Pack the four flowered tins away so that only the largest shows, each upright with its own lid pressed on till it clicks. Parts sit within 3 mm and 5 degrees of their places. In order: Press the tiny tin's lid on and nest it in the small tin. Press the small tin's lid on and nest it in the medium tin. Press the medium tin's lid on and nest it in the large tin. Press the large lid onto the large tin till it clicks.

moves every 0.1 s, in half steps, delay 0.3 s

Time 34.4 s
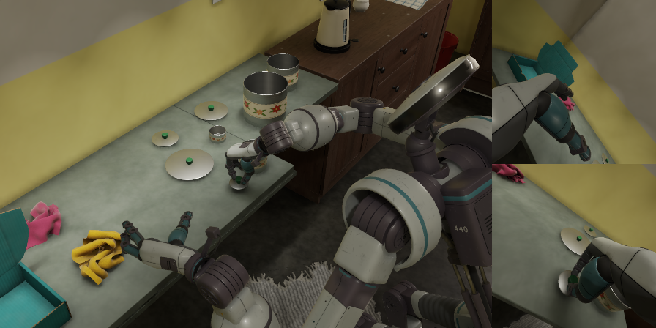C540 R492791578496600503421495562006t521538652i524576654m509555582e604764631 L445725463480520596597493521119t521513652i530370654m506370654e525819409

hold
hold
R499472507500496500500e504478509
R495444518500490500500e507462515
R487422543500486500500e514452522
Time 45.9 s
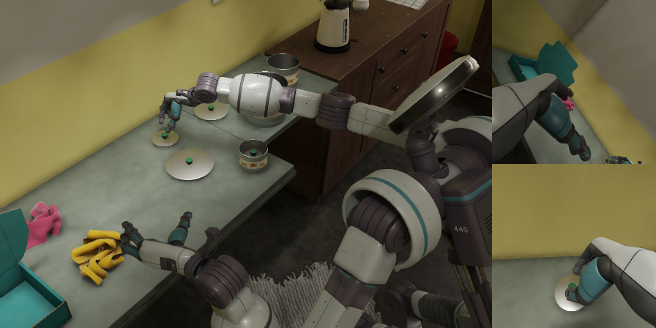C540 R422784645457588478451498587023t521528653i522588655m509554593e573744609 L445725462480520596597493521119t521513652i530370654m506370654e525819409

hold
R497516499t500502500i500499500e499500498
R496534500e495500494
R496542500t501508499i501493499m500500498e497500493
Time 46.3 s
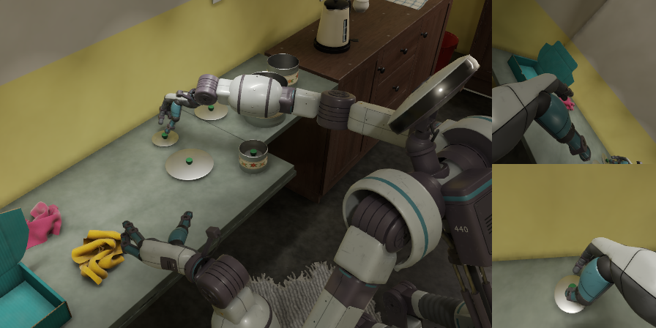C540 R422785645456587478452498588023t521528653i522588655m509554593e572743609 L445725462480520596597493521119t521513652i530370654m506370654e525819409

R498538501t500502500i500498500m499500500e498500496
R501530502t500499500e499504498
R500524500t500504499i500496499m499500500e500508496
Rt500500501i500500501m500500501
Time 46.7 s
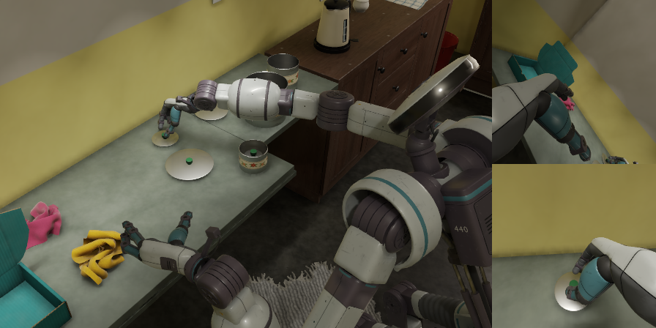C540 R421790645456587478452498587018t521531653i523586654m509554592e572743608 L445725462480520596597493521119t521513652i530370654m506370654e525819409

Rt500501500i500500501
Rt500506499i501494499m501500498
Rt501516496i503483495m500499496
Rt501522494i503478493
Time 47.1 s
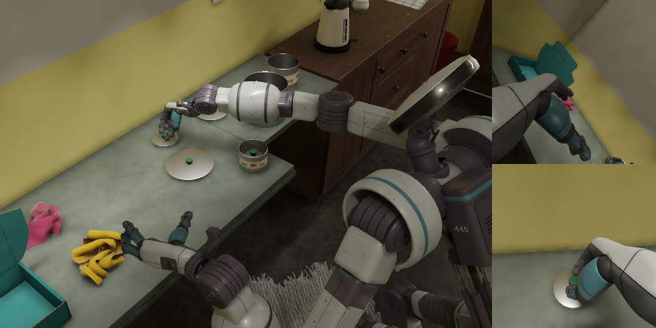C540 R421795645456587478452498588015t522534653i523584655m508554592e571744608 L445725462480520596597493521119t521513652i530370654m506370654e525819409

Rt501516496i502486496m500500496
Rt501517495i502485495m500500496
Ri503483495m500500496
R501494502i503484495m500500496
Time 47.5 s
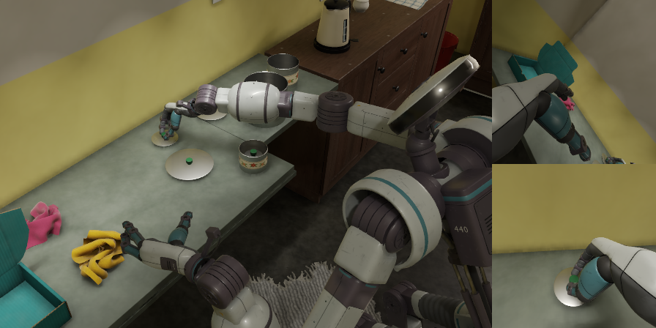C540 R421795645456587478452498588005t523540652i524577653m508553589e571744608 L445725462480520596597493521119t521513652i530370654m506370654e525819409

R501478502t500513496i502487496m500500496
R500464500t500511497i501489497m500500496
R499454498t500506499i500494499m500501497
R500464500m500501498
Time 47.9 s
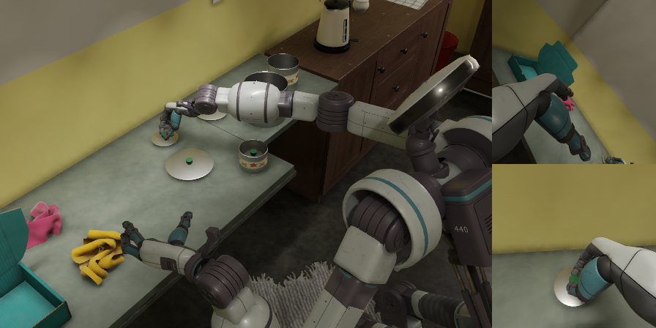C540 R421794645456587478452498588005t522540652i524577654m509554583e571744608 L445725462480520596597493521119t521513652i530370654m506370654e525819409

R500478500m500502498
Rt501509498i501491498
hold
hold
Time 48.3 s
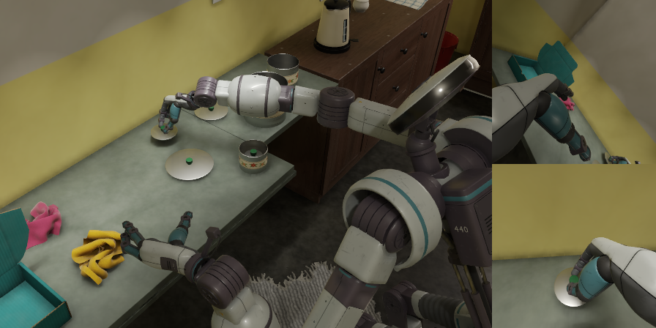C540 R421787645456587478452497588007t522539653i524578654m509555580e572741609 L445725462480520596597493521119t521513652i530370654m506370654e525819409

R518480492500502500500
R540460482e557480562
R570446470501504502500t502510497i502490497e585474589
R589448459498504501500t502513496i502488496e596472590
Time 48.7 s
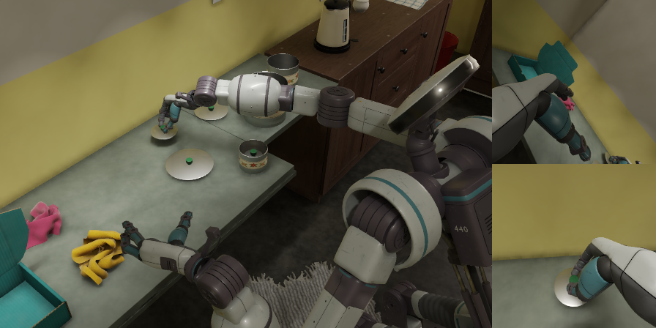C540 R421786645456587478452498588007t522539653i523577654m509556578e572740609 L445725463480520596597493521119t521513652i530370654m506370654e525819409

R602452453497506499500t502515496i502485496e597472583
R603456451499504498500t502517495i502483495
R605460450499504498500t502519494i503481494
R605460450497504499500t503521493i504479492e585480551
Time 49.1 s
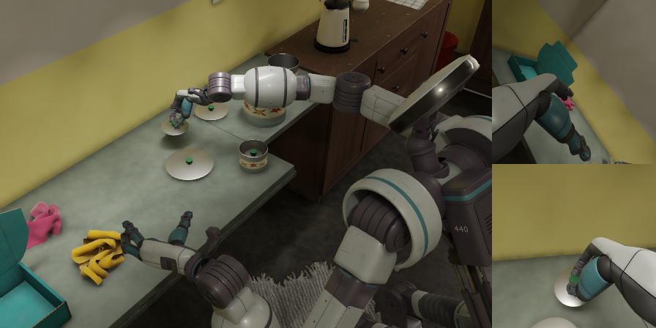C540 R436776639454587480455497589006t522540653i524577654m509556578e587736624 L445725463481520596598493521119t521513652i530370654m506370654e525820409

R607464451497504497500e577478544
R606468449498504496500e577478537
R606472449498504496500e572482533
R606472449499504498500e571480529
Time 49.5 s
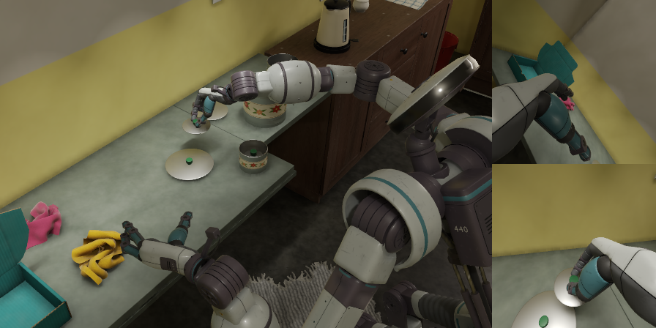C540 R457768629453586482459496591006t522540653i524576654m509556578e605732637 L445725462481520596598493521119t521513652i530370654m506370654e525820409

R609478450499504498500e569484526
R609482450499504498500e565486521
R609488450498506496500e561490518
R605500450498506496500e561496518
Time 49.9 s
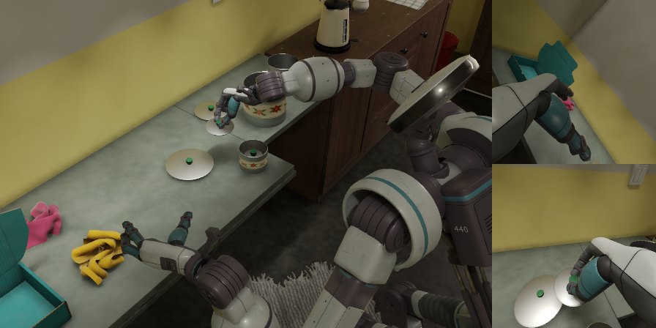C540 R478763619452587484462496593006t522540653i525576654m509556578e620729644 L445725462481520596597493521119t521513652i530370654m506370654e525820409

R583514460e548504513
R556526472499502498500e533512509
R527524487e512508501
R507512497
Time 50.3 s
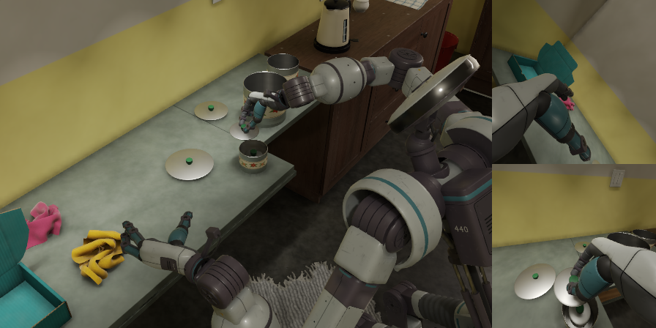C540 R500761609452587486466496594006t522540653i525576654m509556578e634727648 L445725462480520596597493521119t521513652i530370654m506370654e526819409

Rt503520494i502483494
Rt503513496i501489496
R500500500499500498500t502509498i500493498
hold
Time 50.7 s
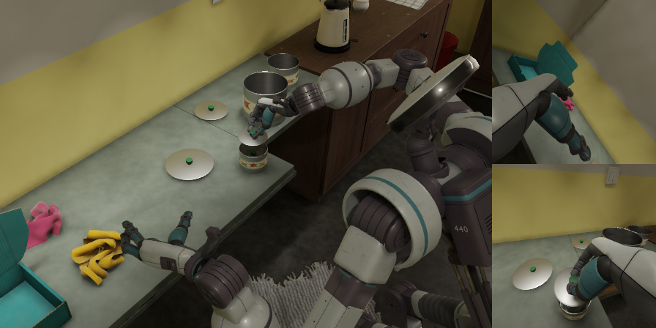C540 R505764607452587486467497594006t522540653i525576654m509556578e638729649 L445725463480520596597493521119t521513652i530370654m506370654e525819409

hold
R503524501
R505546502
R505556502t501510497i501490497e507530501
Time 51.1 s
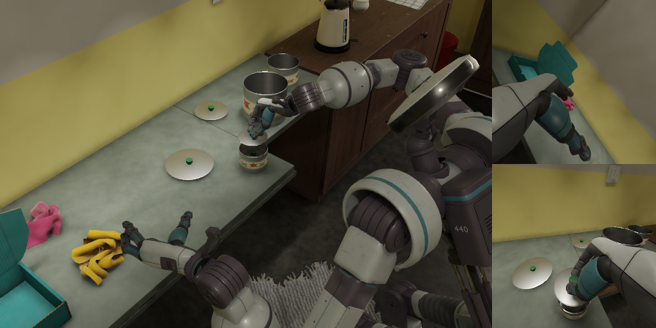C540 R505765607453587486467497594007t523539653i524577654m509556578e638729649 L445725462480520596597493521119t521513652i530370654m506370654e525819409

R502542504t501509498i501491498e504520500
R500532500e505516502
R500528500e503516501
R499526498e500514500
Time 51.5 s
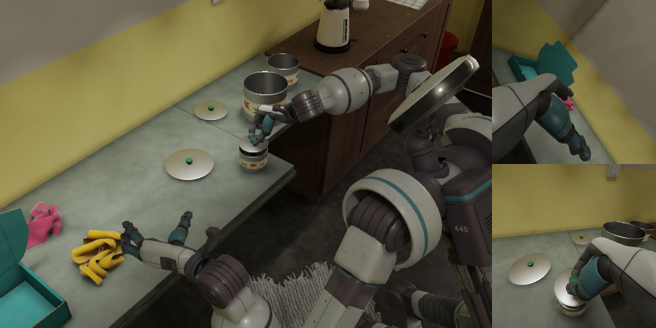C540 R506773607453587486467498594007t523540653i524577654m509556578e639733649 L445725463480520596597493521119t521513652i530370654m506370654e525819409

R497528499t501510497i502490497e500514500
R496536500t501512496i502488496
R494546501t499514495i502485495
R494546501t499516495i502483495
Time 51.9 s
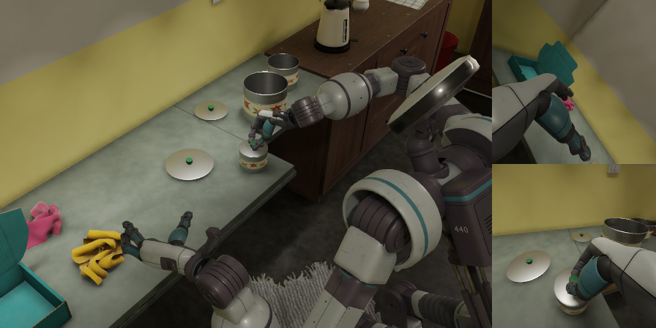C540 R506777607452587486467497594006t524540653i523577655m509556578e639736650 L445725462480520596597493521119t521513652i530370654m506370654e525820409

R492542502t499518495i503480494
R494524501t499521494i503478493
R496504502e493492499
R496480502e493480499
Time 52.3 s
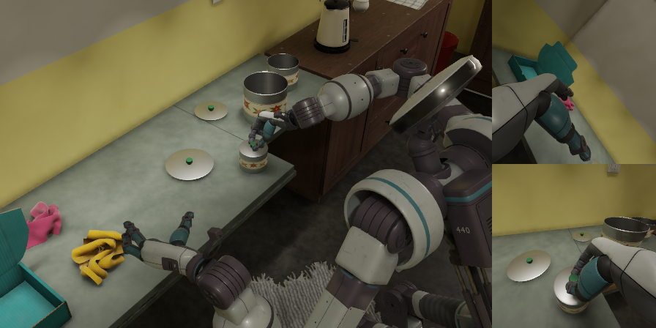C540 R506778607452586485467497594006t525541652i524578654m509556578e640737649 L446725462480520596598494521119t521513652i530370654m506370654e526819409

R498456501e496470500
R500442500e498468501
R504446498e497470499
R502468499e497484499
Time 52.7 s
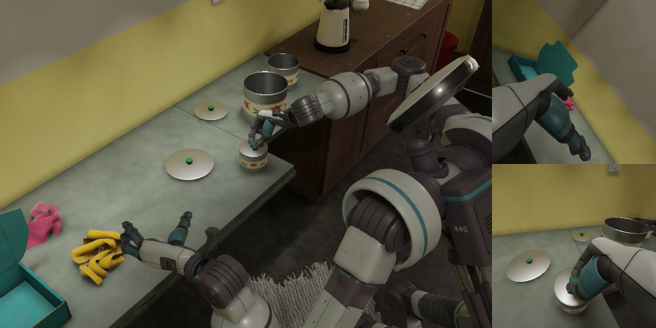C540 R505777607453587485467498594006t523541653i524577655m509556578e639735650 L445725463480520596597493521119t521513652i530370654m506370654e525820409

Re500492500
hold
R500498500
hold
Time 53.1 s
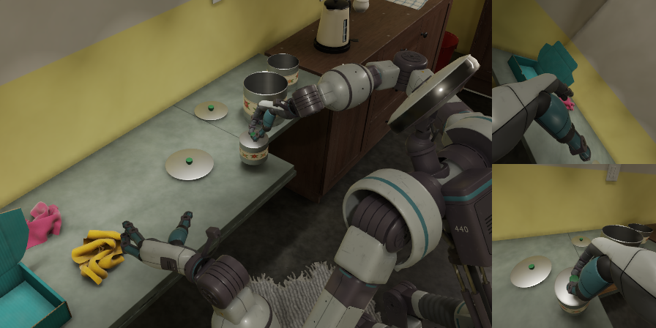C540 R506767607453587486467498594005t522541653i523577655m509556578e639730649 L445725462480520596597493521119t521513652i530370654m506370654e526819409

Rt503521493
hold
hold
hold
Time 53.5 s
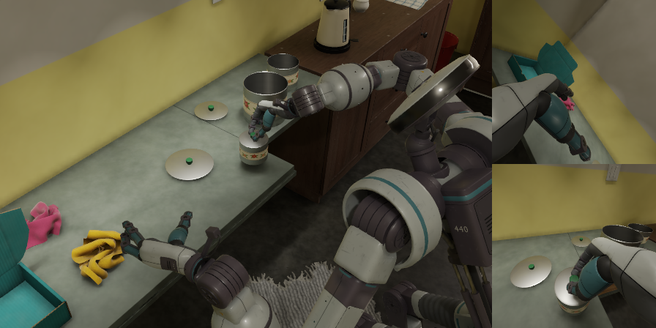C540 R505767607453587486467498594005t522541653i523577655m509556578e639730649 L445725462480520596597493521119t521513652i530370654m506370654e526819409

R500490500
R501480502500502500500
R503460507500506500500
R507444515500508500500e499466498
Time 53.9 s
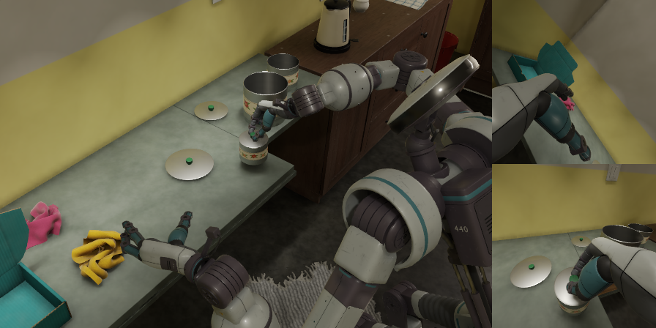C540 R505767607453587486467498594005t523541653i523577655m509556578e639730649 L445725463480520596597493521119t521513652i530370654m506370654e526819409

R508422527500510500500e504454498
R510408542500512500500e513448500
R515408557500514500500e523454503
R520414572500514500500e529458502
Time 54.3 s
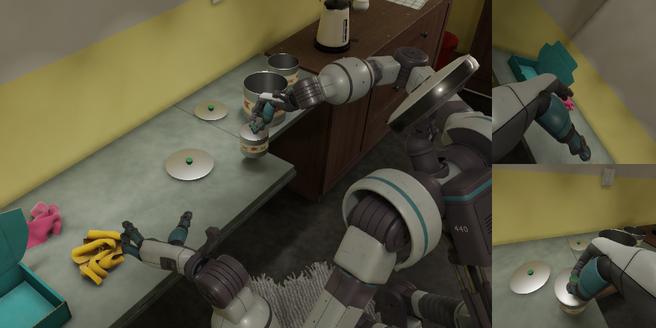C540 R506761609453587487470498595005t523541653i523577655m509556578e638727649 L445725463480520596597493521119t521513652i530370654m506370654e526819409

R523426584500514500500e537468503
R525434597500514500500e538472502
R527448602500514500500e543476502
R527458606502516499500
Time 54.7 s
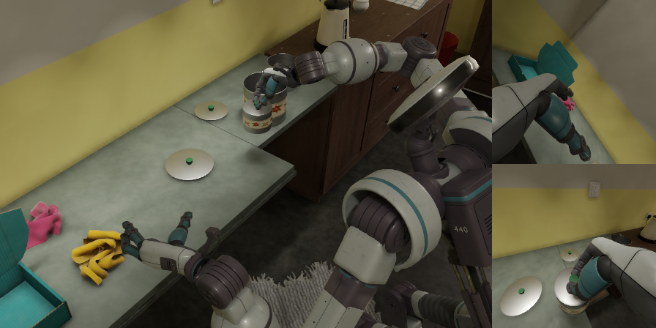C540 R509743620452587492479498598005t523541653i523577655m509556578e642717650 L445725462480520596597493521119t521513652i530370654m506370654e525820409

R528464608503516501500t504521493i504479493
R529474610501516502500e537496503
R529480612501514502500e534496502
R530482614502514499500e529498502
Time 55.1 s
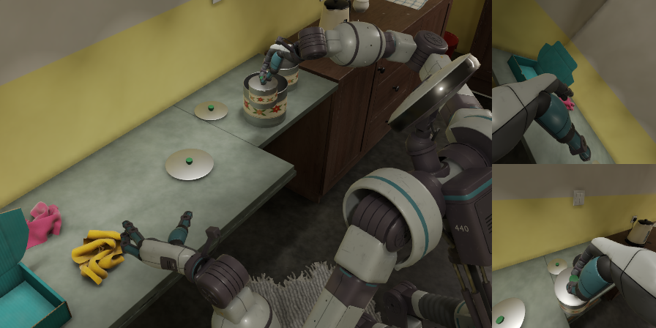C540 R514731643451587497490498599005t523541653i523577655m509556578e651712650 L445725462480520596597493521119t521513652i530370654m506370654e526819409

R528488615502514499500e525504502
R528492615501516502500e521504502
R530496614501516502500e516506501
R530504614502516499500e512508501
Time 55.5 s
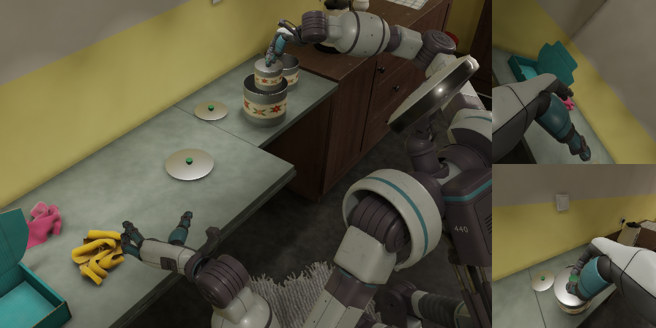C540 R520727666451587502500498600005t524541653i525577655m509556578e657712651 L445725463480520596597493521119t521513652i530370654m506370654e525820409

R528504613503516501500e507506501
R528510613503516501500e503504501
R529514612501516502500e503506501
R530514614500516500500e494506501
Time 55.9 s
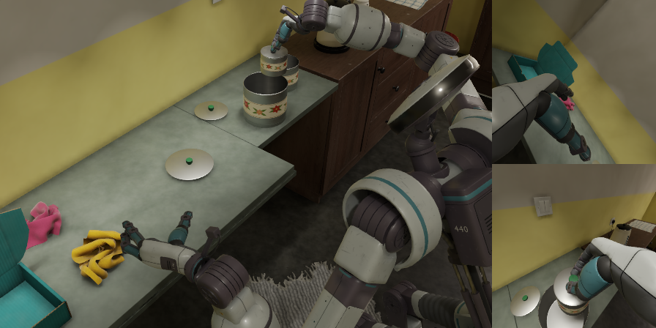C540 R526727690452587507510498599005t524541653i525577655m509556578e660713651 L445725463480520596597493521119t521513652i530370654m506370654e525819409

R529520612502516499500e489508501
R527524611503514501500e487510501
R525532607503516501500e485516500
R524538601503516501500e476516500 Le503500501
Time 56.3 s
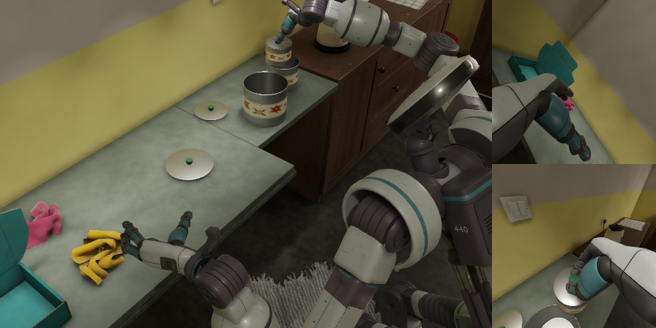C540 R531730713453587511521499598005t524541653i525577655m509556578e660714651 L445725462480520596597493521119t521513652i530370654m506370654e525819409

R520540586503514501500e474514501
R516538569503512501500e480514500
R513538547502508499500
R504528529502504499500
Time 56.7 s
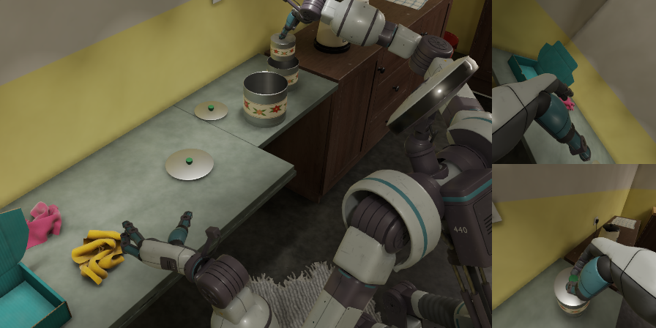C540 R537736735454587517531498595005t524541653i525577655m509556578e657717651 L445725463480520596597493521119t521513652i530370654m506370654e525820408

R500510513
R502504504t504521493i502480493
R502500499
hold
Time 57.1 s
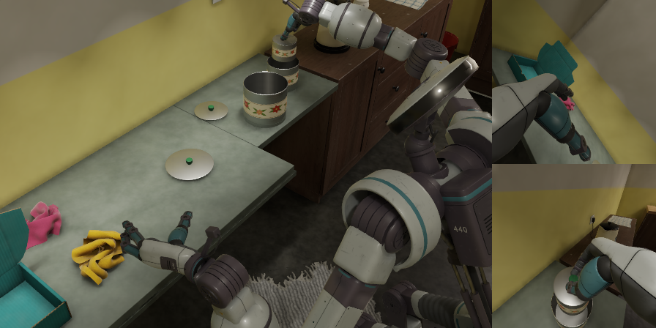C540 R539743744455587519535498594005t524541653i525577655m509556578e653720651 L445725463480520596597493521119t521513652i530370654m506370654e525820408

R499500498
hold
hold
hold
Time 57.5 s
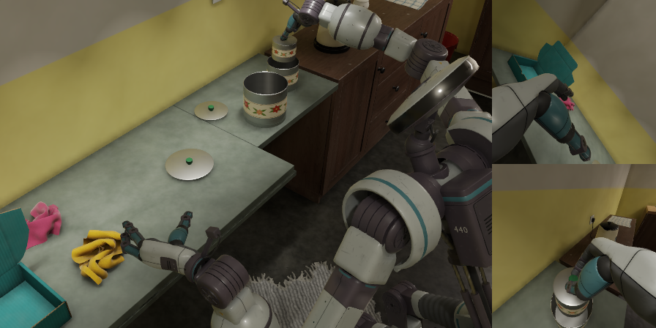C540 R539743744455587519535497594005t526541653i524577655m509556578e653720651 L445725462480520596597493521119t521513652i530370654m506370654e525820408

R499516498
R497536497
R497554497
R497560497e505522502
R499572498t501521493e507528501
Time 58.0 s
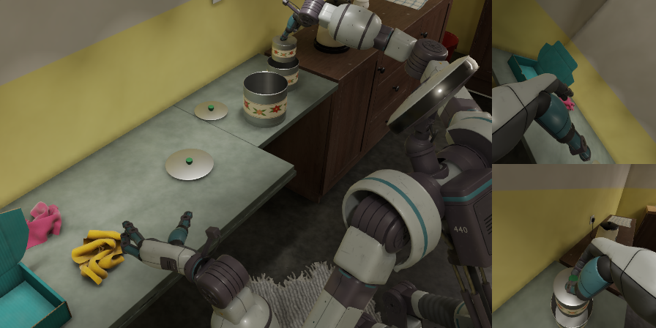C540 R539744744455587520535497594005t526541653i524577655m509556578e653721651 L445725462480520596597493521119t521513652i530370654m506370654e525820408

R499578498e507532501
R502584499e505538502
R500576500e503536501
R500556500e504524500
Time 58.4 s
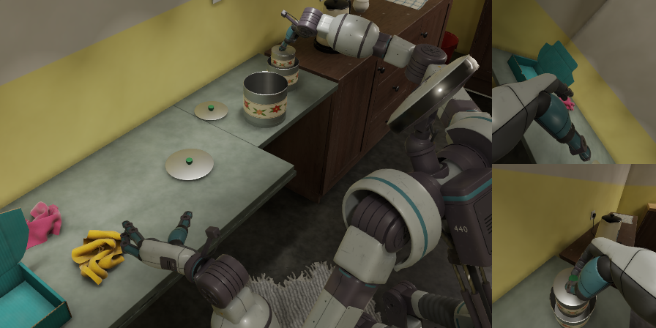C540 R538757744455587520535497594005t526541653i524577655m509556578e654726652 L445725463480520596597493521119t521513652i530370654m506370654e525819409

R499538498
R502522499
R502516499
R502510499
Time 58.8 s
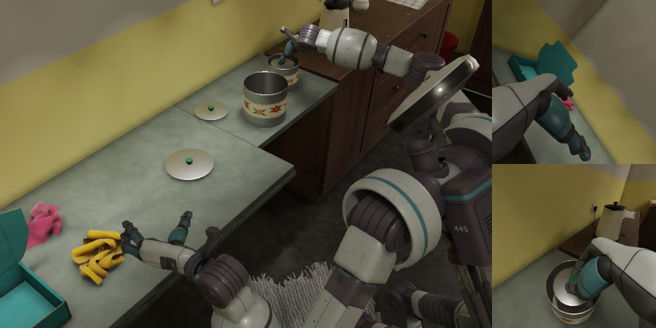C540 R538772744455587519535497594005t526541653i524577655m509556578e655733652 L445725463480520596597493521119t521513652i530370654m506370654e525819409

hold
hold
R500496500
R500492500
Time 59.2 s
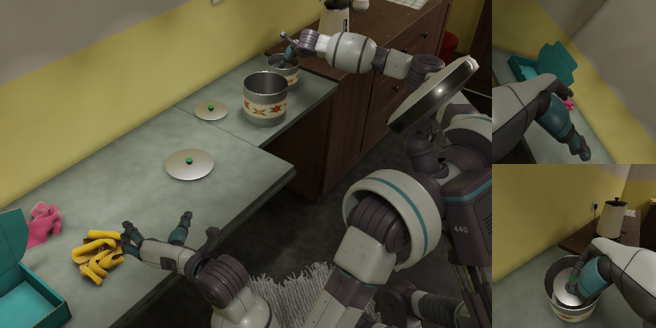C540 R538776744455587520535497594005t526541653i524577655m509556578e656735652 L445725462480520596597493521119t521513652i530370654m506370654e525820408

R501492502
R502496504t500521493
R502500504
R500504500
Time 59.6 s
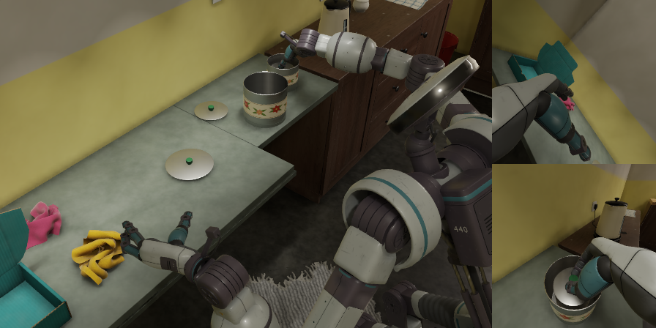C540 R538776744455587520535497594005t526541653i524577655m509556578e655735652 L445725463480520596597493521119t521513652i530370654m506370654e525820408

R502504499
hold
hold
R500500500
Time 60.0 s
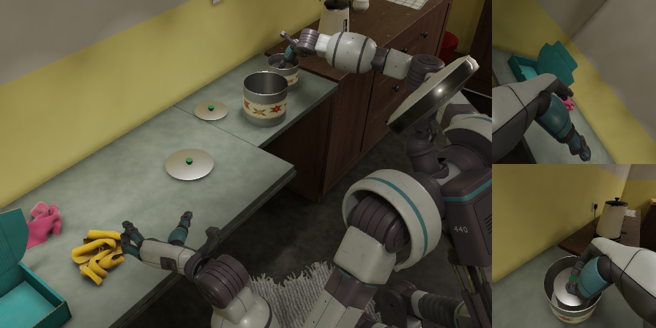C540 R538776744455587519535497594005t525541653i523577655m509556578e655735652 L445725463480520596597493521119t521513652i530370654m506370654e525820408

Rt501516495i502484495
Rt501511497i502490497
Rt500504499i500496499
Rt500500499i500500499
Rt500499500i500501500
hold
Rt500499500
Rt500498500i500502500
R500500500t500497500i499503500
Rt500498500
Rt499498500i500501500m500499506
